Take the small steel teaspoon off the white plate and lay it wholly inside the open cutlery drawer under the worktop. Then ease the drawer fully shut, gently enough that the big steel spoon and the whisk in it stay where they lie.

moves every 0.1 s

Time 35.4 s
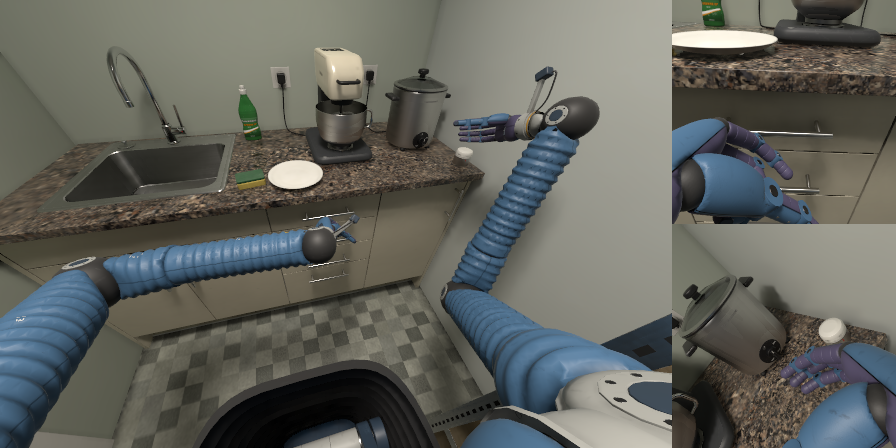C543 R590556417419527552558541570116t515473639i523611642m506611642r489611637e589643326 L508631378559571539556500417032t516492644i515423642m506466581r492468570e370602311

hold
hold
hold
Lt499503500
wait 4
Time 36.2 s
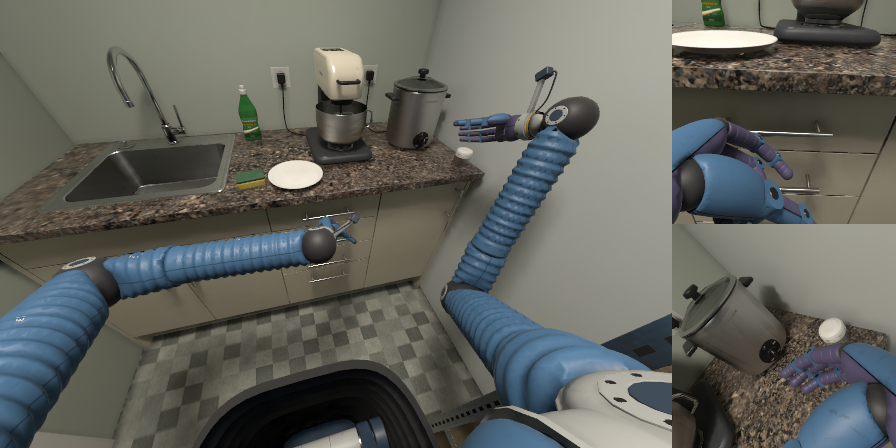C543 R590556417419527552558541570116t515473639i523611642m506611642r489611637e589643326 L508631378559571539556500417035t516494644i515423642m506466581r492468570e370602311

done
